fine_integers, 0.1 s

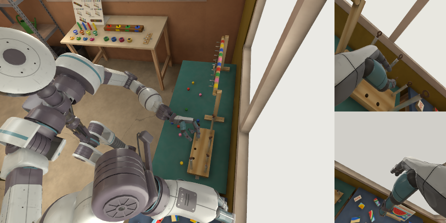R 710 -264 744, 0 0 -100, 100 0 0, 119, tips 21 -14 152, 30 130 154, 6 130 155. L 631 145 228, 55 -77 -34, -82 -58 0, 16, tips 21 -32 153, 23 -84 155, 9 -54 93. Base. Camera 717 -313 1253, -24 50 -83, 96 26 -13
71013,-26406,74403,22188,22211,17,11900,2128,-1358,15191,2995,12959,15360,574,13026,15451,63107,14488,22837,19631,-10143,13844,1611,2124,-3239,15283,2265,-8375,15486,879,-5406,9276,0,0,0

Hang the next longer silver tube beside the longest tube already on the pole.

71004,-26399,74482,22186,22214,40,11900,2125,-1353,15192,2996,12954,15362,572,13023,15453,63241,8117,22505,18490,-11408,12949,1564,2083,-3168,15288,2238,-8404,15419,798,-5389,9319,0,11,-1
